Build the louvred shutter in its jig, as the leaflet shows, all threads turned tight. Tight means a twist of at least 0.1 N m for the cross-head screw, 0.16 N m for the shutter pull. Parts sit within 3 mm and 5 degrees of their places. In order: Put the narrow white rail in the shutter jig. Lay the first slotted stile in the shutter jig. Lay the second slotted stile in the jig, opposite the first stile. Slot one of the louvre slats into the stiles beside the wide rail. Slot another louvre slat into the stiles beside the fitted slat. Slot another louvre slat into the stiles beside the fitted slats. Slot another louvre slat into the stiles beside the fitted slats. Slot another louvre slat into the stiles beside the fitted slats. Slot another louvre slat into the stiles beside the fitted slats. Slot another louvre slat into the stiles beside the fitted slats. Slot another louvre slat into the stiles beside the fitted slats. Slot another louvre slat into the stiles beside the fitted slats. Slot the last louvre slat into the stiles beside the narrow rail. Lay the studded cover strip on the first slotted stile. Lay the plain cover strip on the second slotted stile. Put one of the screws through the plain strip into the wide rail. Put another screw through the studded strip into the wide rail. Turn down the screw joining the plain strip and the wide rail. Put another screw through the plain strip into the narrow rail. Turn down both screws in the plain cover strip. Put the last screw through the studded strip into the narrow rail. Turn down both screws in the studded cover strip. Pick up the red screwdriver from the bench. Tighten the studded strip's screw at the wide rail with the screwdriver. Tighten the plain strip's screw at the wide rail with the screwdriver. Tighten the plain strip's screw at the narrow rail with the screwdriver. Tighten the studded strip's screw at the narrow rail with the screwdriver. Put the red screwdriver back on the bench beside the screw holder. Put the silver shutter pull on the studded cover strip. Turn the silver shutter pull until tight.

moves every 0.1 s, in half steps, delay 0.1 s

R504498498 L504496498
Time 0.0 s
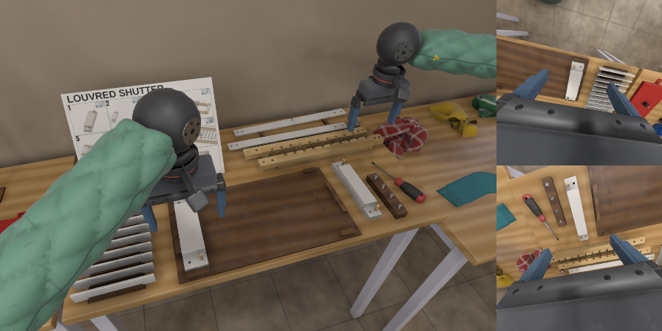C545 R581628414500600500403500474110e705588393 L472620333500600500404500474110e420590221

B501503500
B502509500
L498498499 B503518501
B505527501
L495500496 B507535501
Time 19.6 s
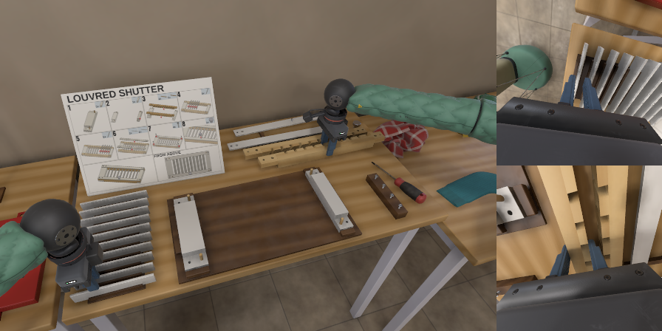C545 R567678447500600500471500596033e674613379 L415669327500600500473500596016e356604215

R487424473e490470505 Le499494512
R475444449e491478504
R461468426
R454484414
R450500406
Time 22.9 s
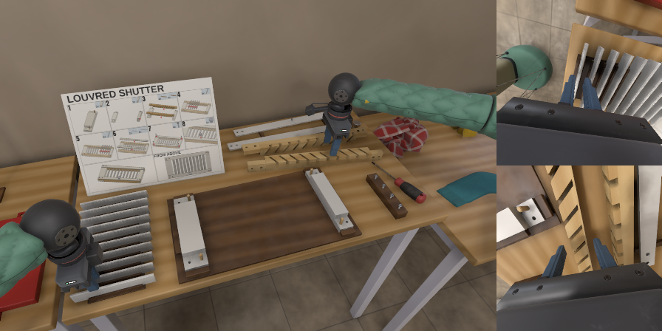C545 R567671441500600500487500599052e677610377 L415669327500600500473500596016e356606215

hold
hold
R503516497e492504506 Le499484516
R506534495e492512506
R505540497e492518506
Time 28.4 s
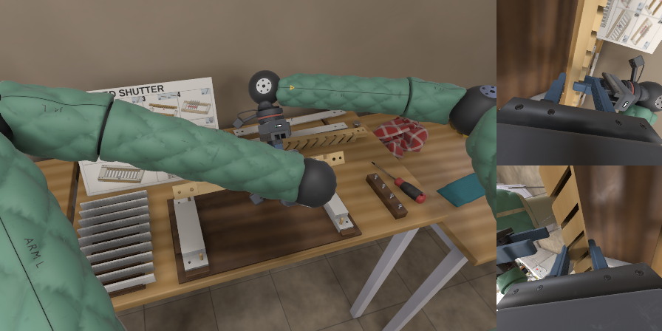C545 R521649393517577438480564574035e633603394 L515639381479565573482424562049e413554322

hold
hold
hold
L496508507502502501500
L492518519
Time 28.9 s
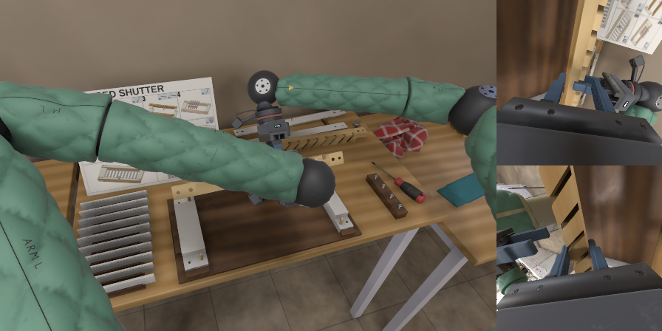C545 R520649393517577438480564574035e633603394 L515639381479565573482424562049e413555321

L488526528502500499500
L487526532502500499500e493528510
L490524528
L494518521
L495514515
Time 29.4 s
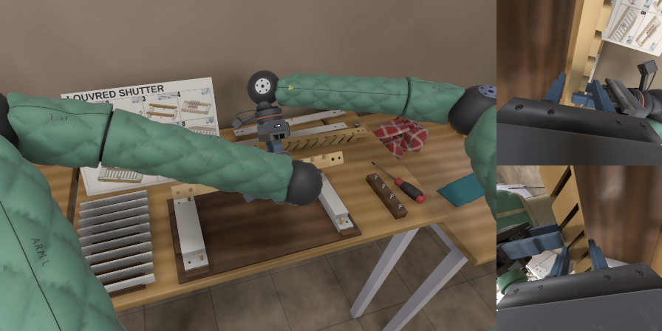C545 R520649393517577438480564574035e633603394 L512647389480564574483423561049e411560323

L497508512
L498504506
hold
hold
L499496496500500500460
L499496496500500500460
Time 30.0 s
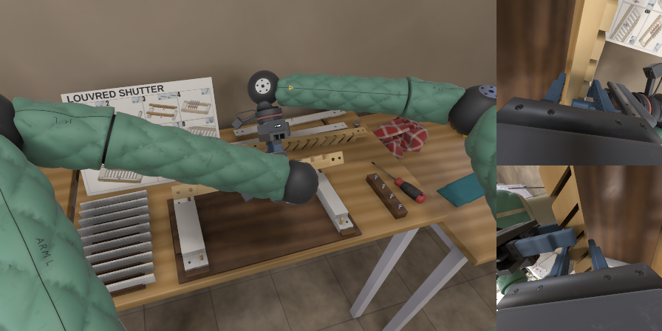C545 R520649393517577438480564574035e633603394 L511649392480564574483423561049e411562324

L501498498500500500460
L501498498500500500460
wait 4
R499496496500500500517
hold
hold
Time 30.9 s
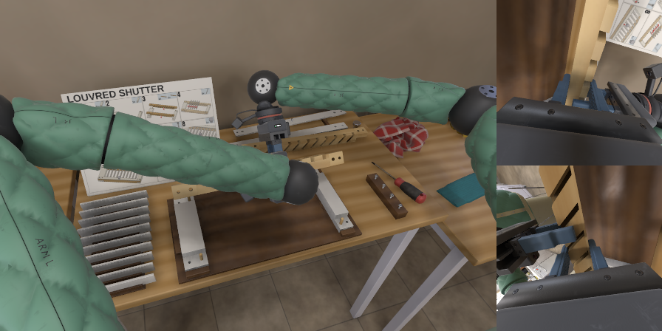C545 R520649393517577438480564574035e633603394 L511649391480564574483423561034e411562324

hold
R501498498
hold
R499490504
R494474515e476486503
R494462534502500501500e473454500
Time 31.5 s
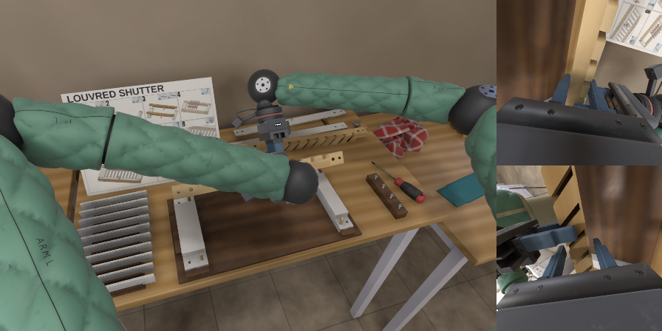C545 R520648394517577438479564574052e633603394 L511649392480564574483423561034e411562324

R501460554506500502500e475452499
R517476570513500504500e490476499 L501498490496500499500
R538506578523500507500e518500497 L504506478487500496500
R553528582529500508500e533508495 L510514465475500493500
R558534586529500508500e535510494 L512520451464500489500
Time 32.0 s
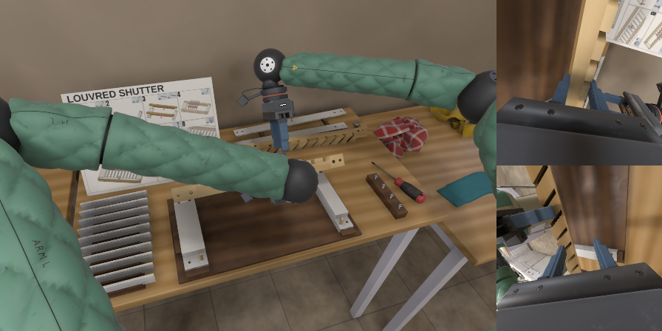C545 R525644411514584448477554581052e633594393 L512650389481569570481428566034e410562324

R556534585529500508500e535514494 L514524439455500489500
R553534582531500507500e533512493 L513524435451500488500
R555534583531498507500e531510493 L514526431450500485500
R553532582529498507500 L514524431452500486500
R551530582529500508500 L513522433454500486500e484536504
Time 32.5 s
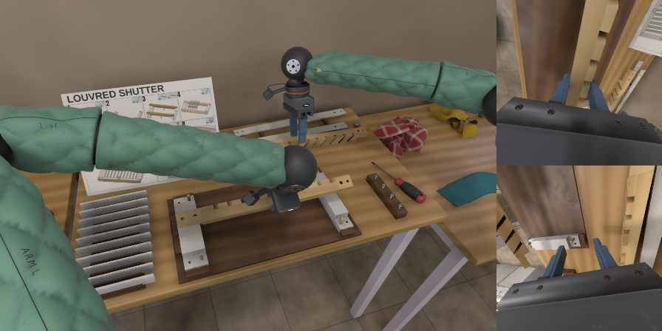C545 R540654434508596472474529592052e646595390 L516658373490593535475463590034e407565322

R550530579529500508500 L512520439456500487500e488538507
R549530573527500508500e524534497 L509522446462500489500
R543526567524500505500e520540497 L506526458469500493500
R533528551520500504500e511532499 L504530472480500496500
R520530533513500504500 L502532486492500498500
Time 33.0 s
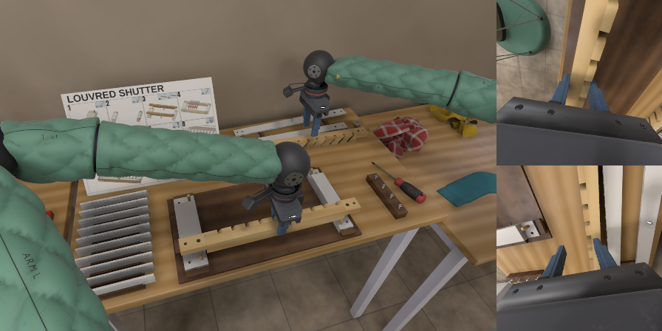C545 R553663455501600494473506596052e657600387 L519665360499600502473498596034e403573323

R511534518508500502500 L498534493
R504526507 L499526498
R501516498 L499518498
L499506498
hold
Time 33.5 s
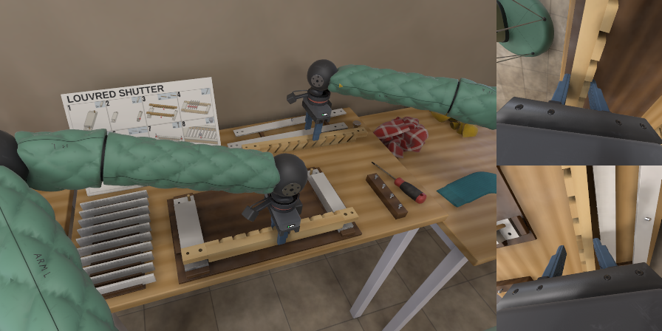C545 R555670458500600499472501596052e659604386 L519673359500600500473500596034e404579325

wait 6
R499496498
hold
hold
L498502499
L498506501
L498512501
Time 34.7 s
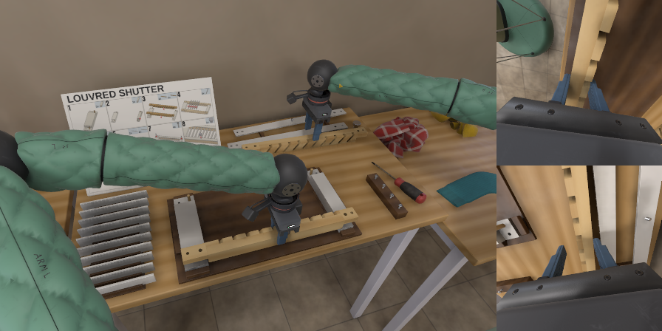C545 R555670458500600499472501596052e659604386 L519673359500600500473500596034e404580326

R498496499502502501493 L498514499
R497496503502504501500 L499520498
R497496510500508500490 L499520498e505514510
R497496510500508500500 L499518498
R498498508500506500500 L499524498
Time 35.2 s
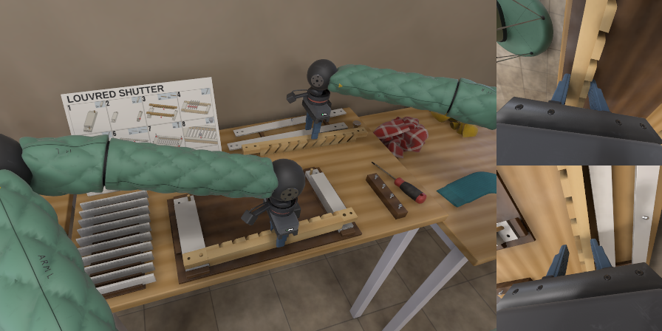C545 R555670460500600500476500597042e658604386 L519676360500600500473500596034e403582326

hold
hold
hold
hold
hold
L499506498
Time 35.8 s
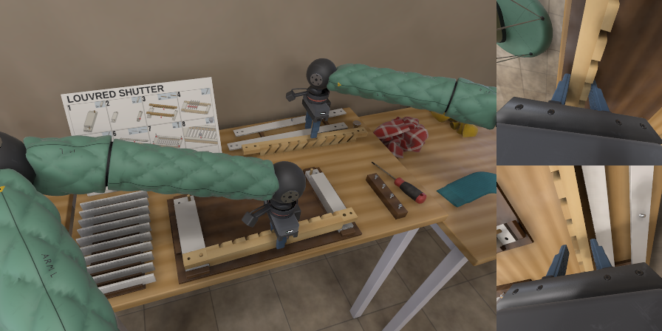C545 R555670461500600500478500598042e658604387 L519678360500600500473500596034e404583327

L499504498
hold
L499502496
hold
L501502496
L501502498
L502502501
L500502500
L499502502
L498500499
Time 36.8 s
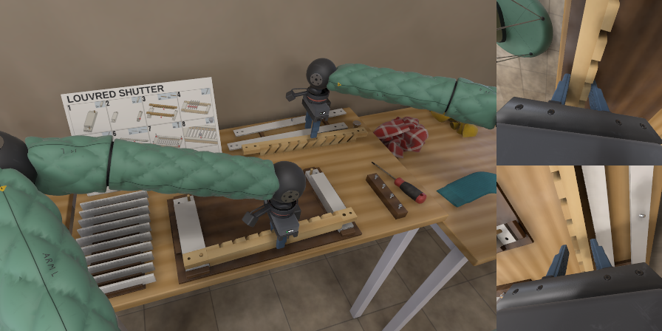C545 R555670461500600500478500598042e658604387 L519679360499600500473500596034e404583327

L496496499
L495496496
hold
L497496495
L497496495
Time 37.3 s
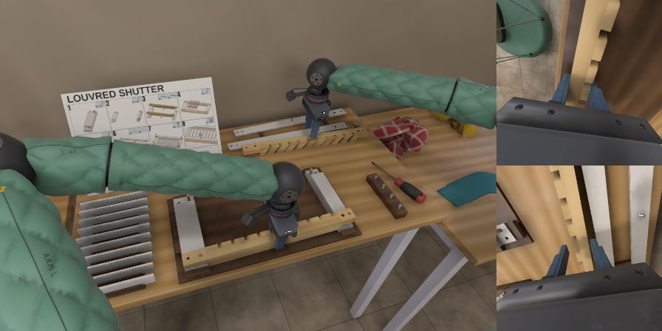C545 R555670461500600500478500598042e658604387 L518679360500600500473500596034e404583327

L500496494
R499496498
L502496494
L502498494
L504502495
L501510496
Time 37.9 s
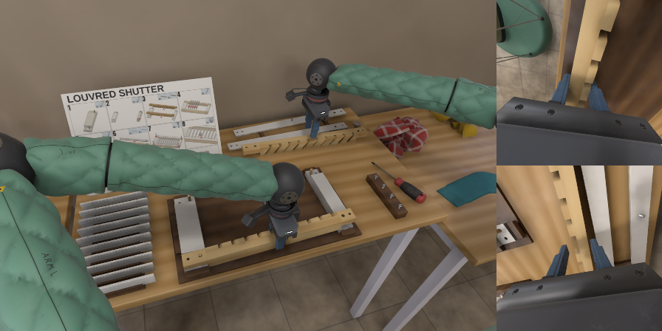C545 R555670461500600500478500598042e658604387 L518679360500600500473500596034e404583327

L501514498501500498500
L499518498
L499518498
L499516498
hold
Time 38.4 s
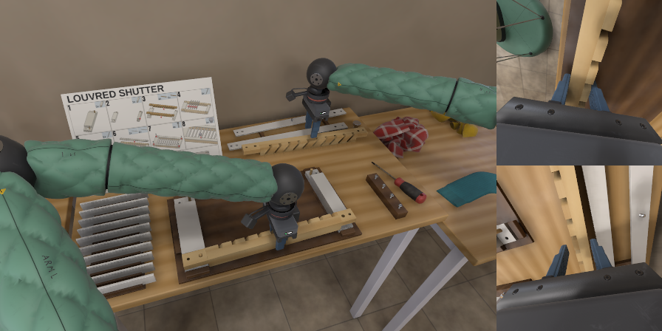C545 R555670461500600500478500598042e658604387 L518680360500600500473500596034e404584327

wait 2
L499508498
L499504498
L499502496
L502502494
hold
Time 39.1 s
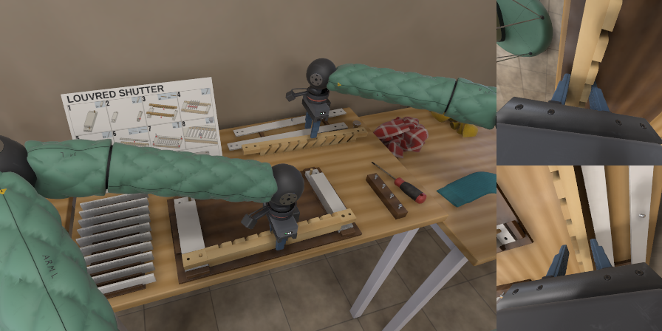C545 R555670461500600500478500598042e658604387 L518680360500600500473500596034e403585327

L503502497
L502502499e510506509
L502502501e510506509
Le505506506
L498502501
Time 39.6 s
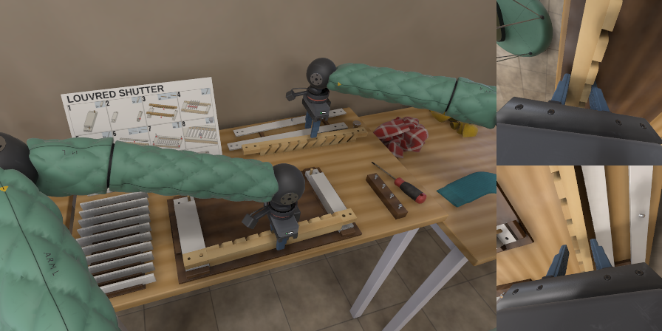C545 R555670461500600500478500598042e658604387 L519680360500600500473500596034e404584328

hold
L496502501
L494502498
L493502496
hold
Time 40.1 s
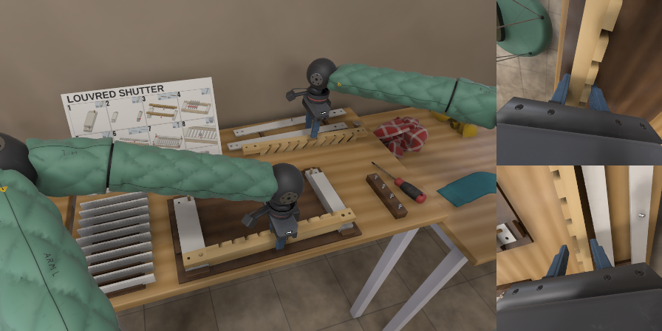C545 R555670461500600500478500598042e658604387 L518680360500600500473500596034e404584327

L498500493
hold
L500496492
L502496494
hold
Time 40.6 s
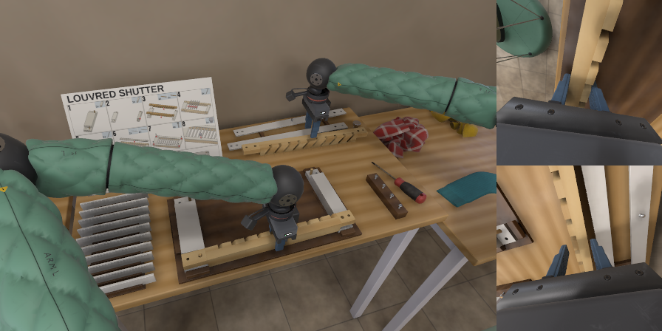C545 R555670461500600500478500598042e658604387 L518681360500600501473499596034e404584327

L502500494
L501504496
L501508498
L501510498
hold
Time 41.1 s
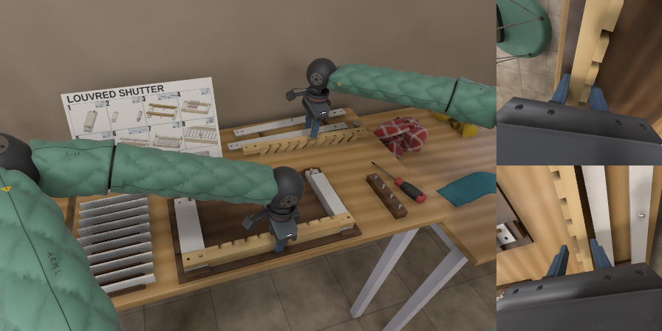C545 R555670461500600500478500598042e658604387 L518683360499600500473500596034e404584328

hold
hold
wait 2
R499514498501502498500
R499532498
R498542499
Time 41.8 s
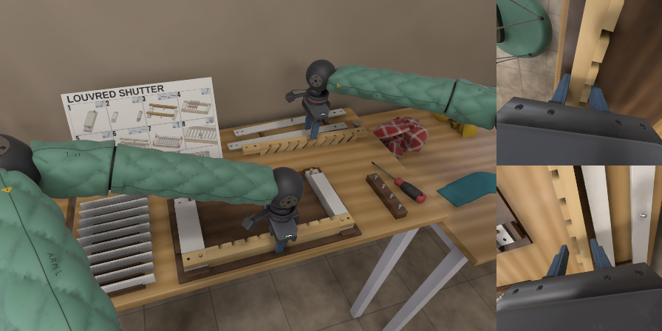C545 R555673461500600500479500598042e657605387 L518683360500600500473500596034e404585328

R498538499
R499530498
R499520496
R499508496
hold
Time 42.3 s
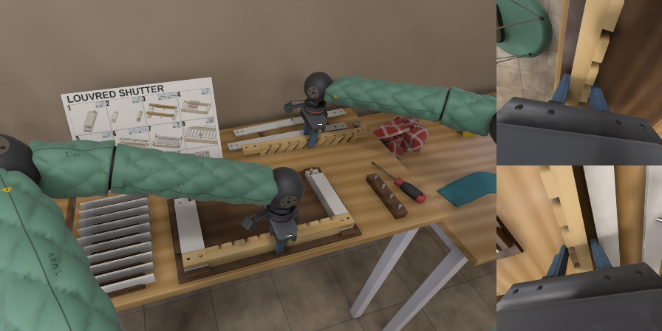C545 R555682461500600500479500598042e657609387 L518683360500600500473500596034e404585328

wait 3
R499496498500500500460 L501500498500500500513
R499496498500500500460
R499496498500500500460
hold
L499498498
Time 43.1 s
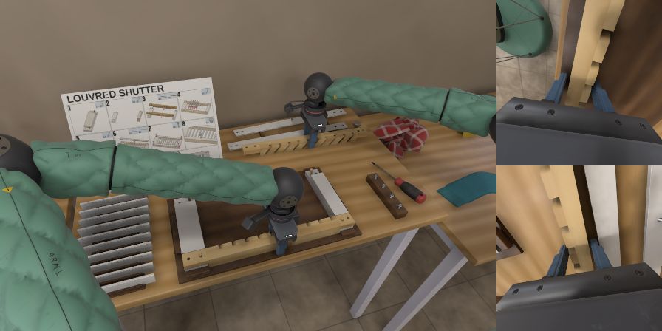C545 R555682461500600500479500598042e657609387 L519683360500600500473500596047e405585328

R499496498502500501466
R499492498
R499474498500500500500
R499452498 L499494498
R499430498 L499476498
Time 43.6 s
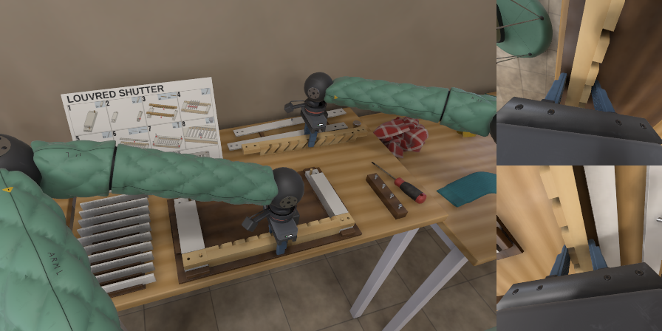C545 R555680461500600500479500598033e657609387 L518683360500600500473500596047e404585328

R500418492e489470503 L497456497
R501424467500498500500e503472497 L484436491
R501440440500494500500e515478492 L467428486
R487468417500492500500 L438450478
R466488409500494500500 L412476472e426502424
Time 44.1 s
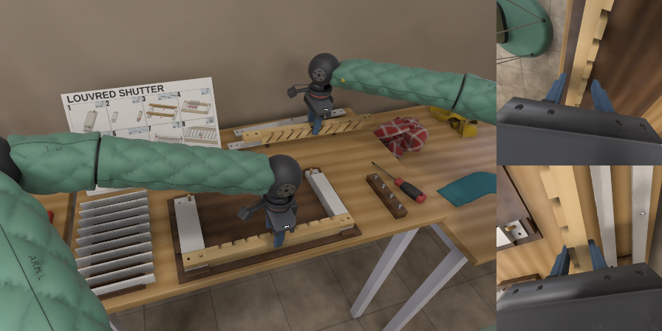C545 R555663455500600500477500597033e661600385 L515671359500600500473500596047e400579322

R442500414498496499500 L399492468e421510414
R425502422 L395492467e423514408
R418500430500498500500 L397492468500500500500e428518406
R416498432 L399492466e431520401
R415498433 L400492464e438524398
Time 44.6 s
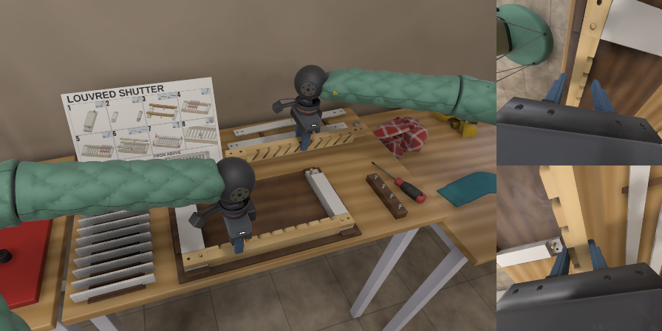C545 R540663434500600500474500596033e657599386 L489668351500600500473500596047e380580298

R415498435 L400492464e443524396
R413498433 L399492466e448526393
R417498436 L401494467e456530395
R425500443 L401492467e462534395
R435500450 L403490468e466532394
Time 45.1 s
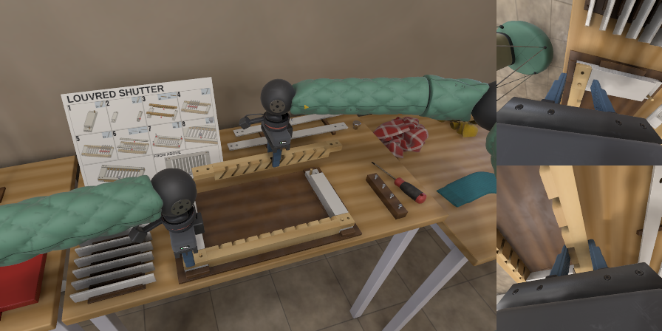C545 R517663416500600500473500596033e641598392 L462666342501600500473500596047e364586267

R449508460 L401490467e473534394
R467516471 L403492467e479538400
R486524485 L403492469e485536402
R497528495 L403492468
R504528499 L411492470
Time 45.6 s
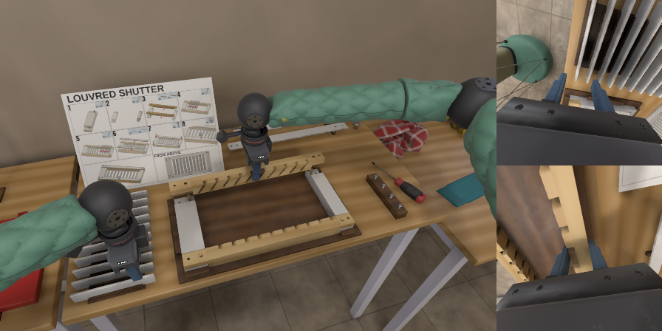C545 R504667407500600500473500596033e630599394 L435665334501600500473500596047e357596235

R502520499 L419494472499500502482
R502510499 L438508478
L458520486499500502469
L477524493
L494520498
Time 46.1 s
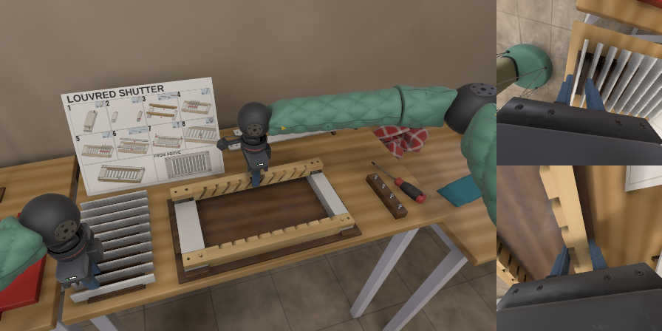C545 R504673407500600500473500596033e630602395 L415667327500600500473500596016e356606216

L502512499
hold
hold
hold
hold
hold
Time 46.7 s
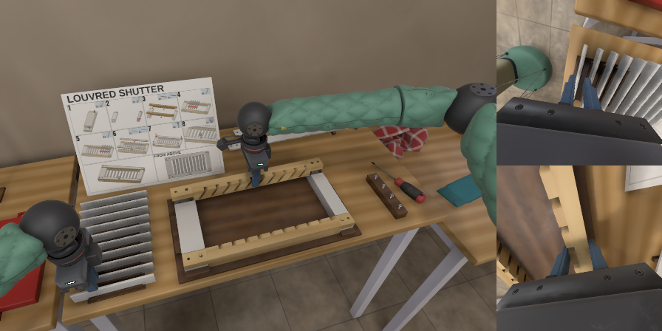C545 R504673407500600500473500596033e629602395 L414670327500600500473500596016e356606215

hold
R506496502 L504496499
L506496500
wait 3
R505502497
R506506495
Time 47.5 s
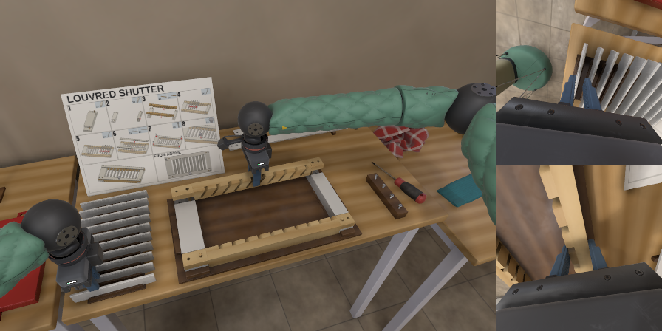C545 R505673408500600500473500596033e630602394 L415670327500600500473500596016e356606216

R505512497
R504514499
R504520501
R502520501
R502520499
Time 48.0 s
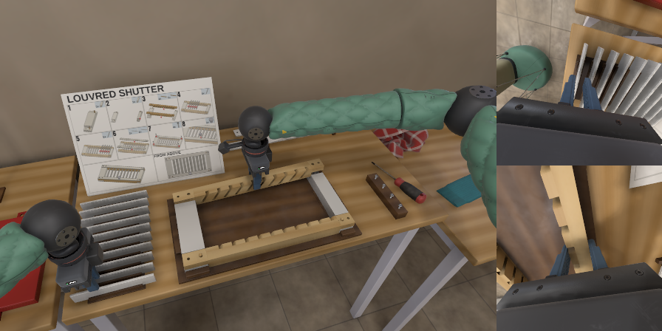C545 R505676407501600500473500596034e630604395 L415670327500600500473500596016e356606216

R502522499
R504524499
hold
hold
hold
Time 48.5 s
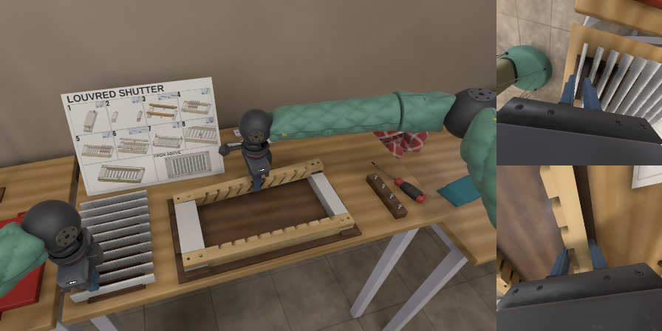C545 R505678407500600500473500596034e630606395 L415670327500600500473500596016e356606216

hold
R502508499
R501502498
R501500496
hold
R504500495
R505500497
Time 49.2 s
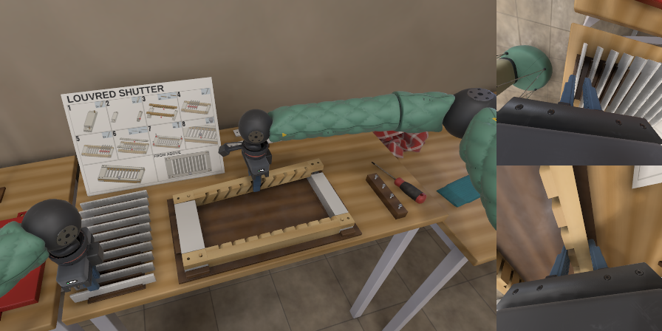C545 R505678407500600500473500596034e630606395 L415670328500600500473500596016e356606216

hold
R504500501 L502496499
R503500503
R501500502
hold
R499500502
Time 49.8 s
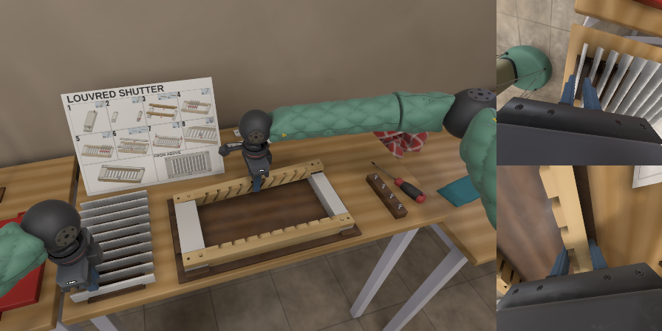C545 R505678407500600500473500596034e630606395 L415670327500600500473500596016e356606216

R498500501
R498500499
hold
R499500498
R499500496
hold
R503498497
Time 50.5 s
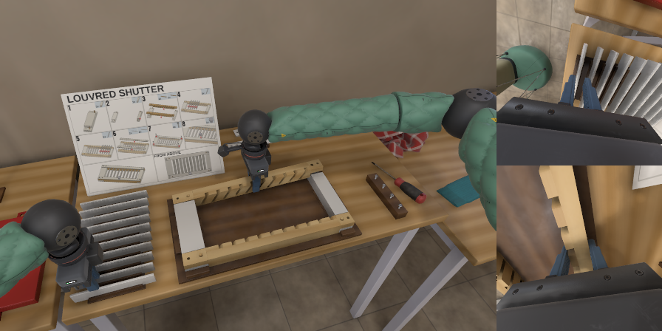C545 R504678407500600500473500596034e629606395 L415670327500600500473500596016e356606216

R506498495
R505502497
R504506499
R502508501
R502510501
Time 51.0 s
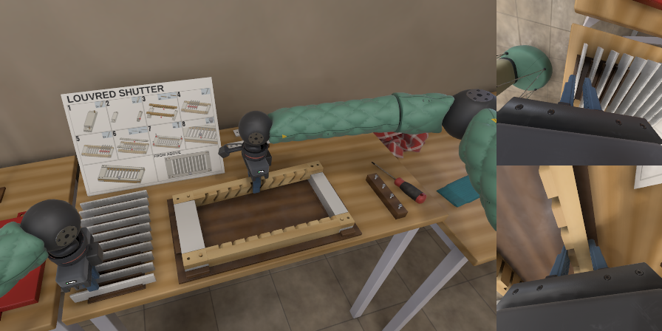C545 R505679407500600500473500596034e630606395 L415670327500600500473500596016e356606216

R502514501
R502518501
R502520501
hold
hold
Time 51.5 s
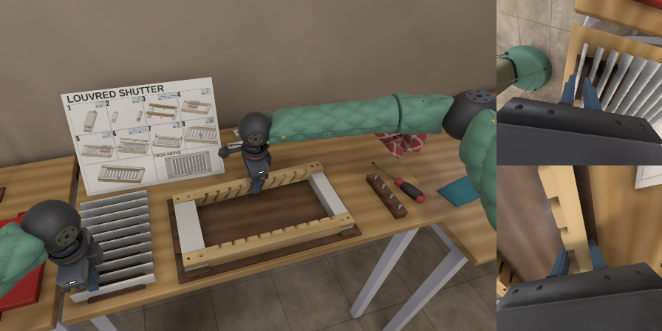C545 R505680407500600500473500596034e629607395 L415670327500600500473500596016e356606216

R504514501
Re487506502
hold
hold
hold
R502508501
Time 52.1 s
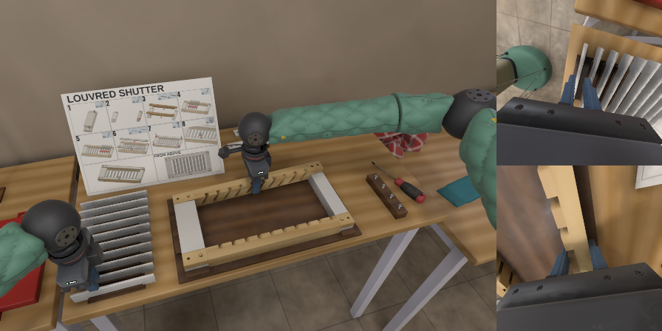C545 R505680407500600500473500596034e629606395 L415670327500600500473500596016e356605217

R502502501
R502500499
R504500495
R506500495
R507500498
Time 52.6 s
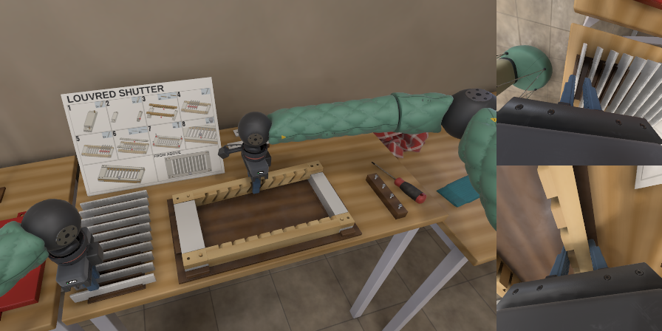C545 R505680407500600500473500596034e630606395 L415670328500600500473500596016e356605216

R506500500
R505500504
hold
R501500504
hold
R499500504
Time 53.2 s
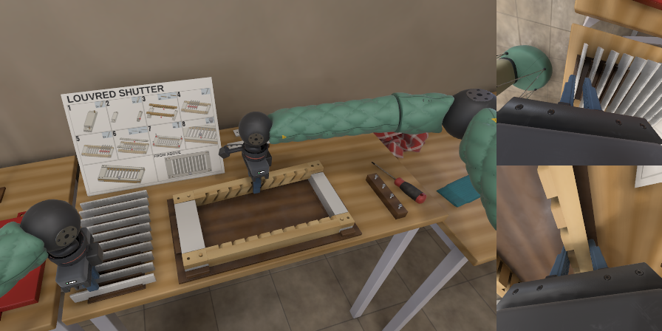C545 R505680407500600500473500596034e630606395 L415670327500600500473500596016e356605216

R497500503
R496500501
R496500499
R497500497
hold
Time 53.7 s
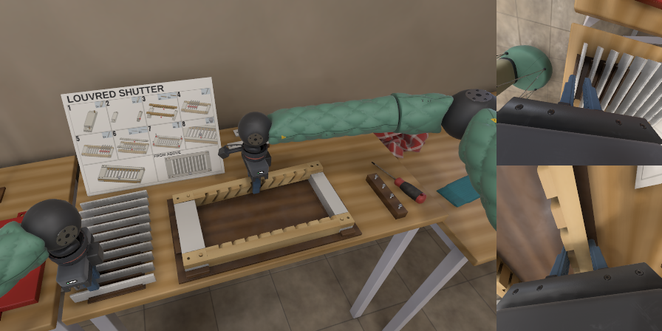C545 R505680407500600500473500596034e629606395 L415670328500600500473500596016e356605216

R501498496
R504496495
R506496495
R504500499
R504504501
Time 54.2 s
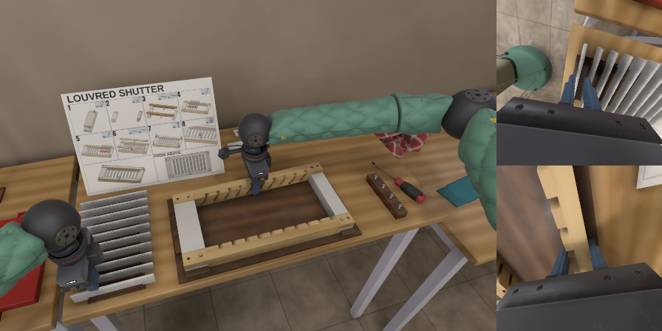C545 R505680407500600500473500596034e630606395 L415670327500600500473500596016e356606216

R502508501
R502508501
hold
hold
hold
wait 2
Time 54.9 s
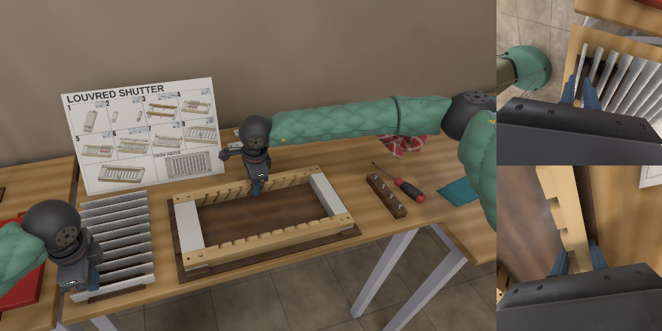C545 R505682407500600500473500596034e630608395 L415670327500600500473500596016e356605216

L502512499
L501526498
L501532498
L502532499
L502524499
